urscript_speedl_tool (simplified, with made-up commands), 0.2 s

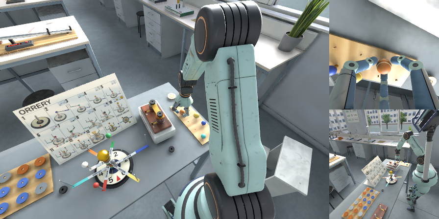R 105 655 508, 0 100 0, -35 0 94, 36, tips 0 -26 147, 23 13 147, -23 13 147. Base. Camera 1540, 0 78 63, 100 0 0

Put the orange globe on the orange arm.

speedl(in_tool([0.000, 0.000, 0.000, 0.00, 0.00, 0.00]), a=5)
rq_move(227)
set_thumb([0.000, 0.017, 0.000])
set_index([-0.015, -0.009, 0.000])
set_middle([0.015, -0.010, 0.000])
set_base([0.000, 0.000, 0.00])
